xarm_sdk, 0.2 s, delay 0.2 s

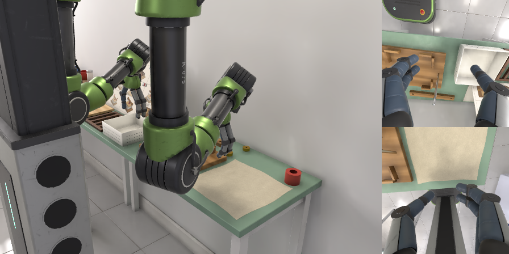R 378 -39 166, 0 0 -100, 0 -100 0, 42, tips 0 -30 145, 12 29 147, -12 29 147. L 350 382 176, 0 0 -100, 0 100 0, 101, tips 0 59 146, 12 -59 147, -12 -59 147. Base. Camera -292 -703 631, 60 70 -39, 76 -65 1
right.set_servo_cartesian([377.5, -39.0, 165.8, -179.9, -0.1, 0.1])
right.set_gripper_position(282)
right.move_thumb(0.0, -30.1, 145.5)
right.move_index(11.5, 28.9, 146.7)
right.move_middle(-11.5, 28.9, 146.7)
left.set_servo_cartesian([350.1, 382.0, 175.9, 179.9, 0.2, -179.8])
left.set_gripper_position(680)
left.move_thumb(0.0, 59.3, 145.6)
left.move_index(11.5, -58.6, 146.7)
left.move_middle(-11.5, -58.6, 146.7)
base.move(0.0, 0.0, 0.0)

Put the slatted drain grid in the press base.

right.set_servo_cartesian([377.6, -39.2, 120.8, -179.9, -0.2, 0.1])
right.set_gripper_position(286)
right.move_thumb(0.0, -30.4, 145.5)
right.move_index(11.5, 29.7, 147.0)
right.move_middle(-11.5, 29.7, 147.0)
left.set_servo_cartesian([349.9, 382.2, 131.8, 179.8, 0.2, -179.8])
left.set_gripper_position(681)
left.move_thumb(0.0, 59.1, 146.0)
left.move_index(11.5, -58.1, 146.9)
left.move_middle(-11.5, -58.1, 146.9)
base.move(0.0, 0.1, 0.0)
